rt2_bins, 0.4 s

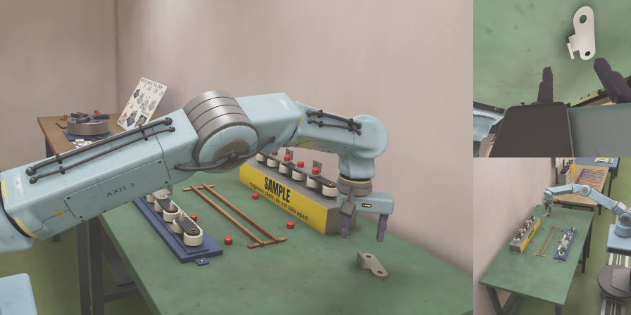R 755 -53 77, 0 1 -100, 78 -62 0, 59. Base. Camera 138 -622 454, 50 82 -28, 86 -50 5

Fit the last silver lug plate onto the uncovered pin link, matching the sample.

0 144 115 114 128 128 165 46 128 128 128
